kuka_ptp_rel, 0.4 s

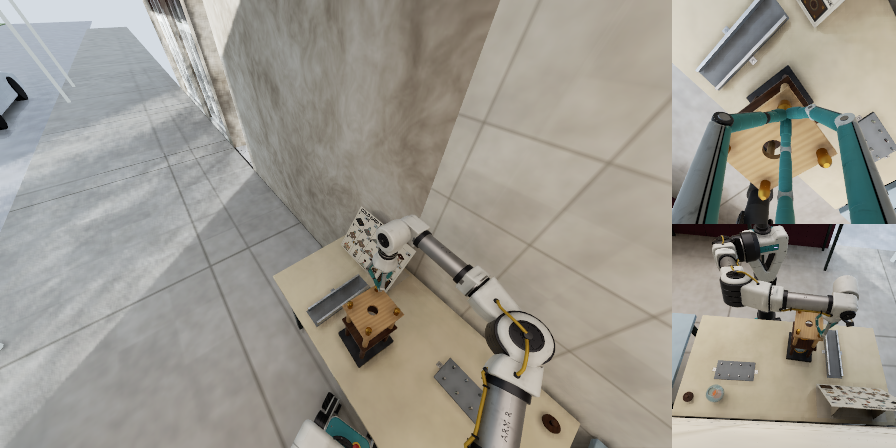R joints 110 7 -97 71 -71 91 -22, 523 119 360, 0 1 -100, -8 -100 -1, 0, tips 0 -2 198, 6 5 199, -5 6 199. Torso joints 403. Base. Camera 57 36 1149, 61 35 -71, 50 -87 0

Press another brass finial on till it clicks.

PTP_REL {A1 0.83, A2 -0.14, A3 0.59, A4 -0.59, A5 0.53, A6 1.04, A7 -0.23}
SET_thumb({thumb_x 0.0, thumb_y 0.9, thumb_z -0.3})
SET_middle({middle_x 0.5, middle_y -0.9, middle_z -0.4})
SET_base({forward -0.4, left 0.1, turn_left -0.01})
